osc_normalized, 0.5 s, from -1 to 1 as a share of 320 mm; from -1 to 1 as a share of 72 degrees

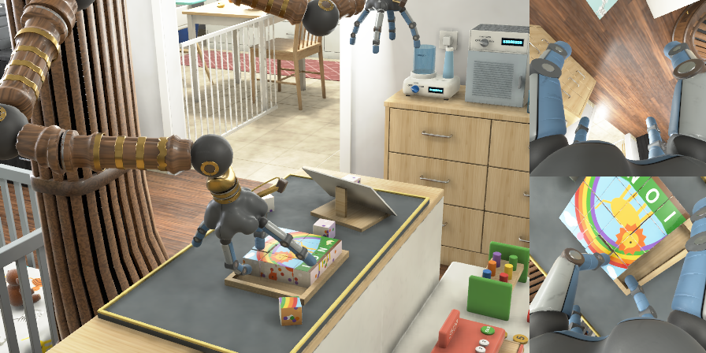R 588 -397 64, 9 37 -92, -7 -92 -38, 47, tips 0 -33 179, 140 0 162, 0 34 179, -140 0 162. L 574 755 290, 0 0 -100, 0 -100 0, 195, tips 0 110 179, 110 0 179, 0 -110 179, -110 0 179. Base. Camera 1180 -1656 801, -38 85 -37, 92 39 -4

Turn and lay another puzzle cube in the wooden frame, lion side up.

[0.004, 0.037, 0.002, 0.000, 0.000, 0.000, 0.52, 0.000, 0.000, 0.000, 0.010, 0.000, -0.009, 0.000, 0.000, 0.000, -0.007, 0.000, -0.002, 0.000, 0.000, 0.000, 0.000, 0.000, 0.000, -1.00, 0.000, 0.000, 0.000, 0.000, 0.000, 0.000, 0.000, 0.000, 0.000, 0.000, 0.000, 0.000, 0.000, 0.000, 0.000]
